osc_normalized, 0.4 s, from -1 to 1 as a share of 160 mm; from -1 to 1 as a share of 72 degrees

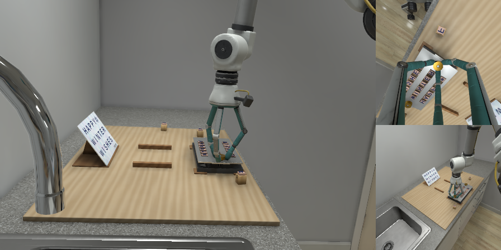R 186 -526 57, 0 0 -100, 87 -50 0, 21, tips 0 -17 199, 14 8 199, -16 8 199. Base. Camera 795 82 360, -61 -76 -25, -79 61 5

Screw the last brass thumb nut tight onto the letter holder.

[-0.002, 0.004, -0.002, -0.001, 0.003, -0.359, 0.93, 0.000, -0.023, 0.011, 0.024, 0.013, 0.012, -0.025, 0.014, 0.017, 0.000, 0.000, 0.000]
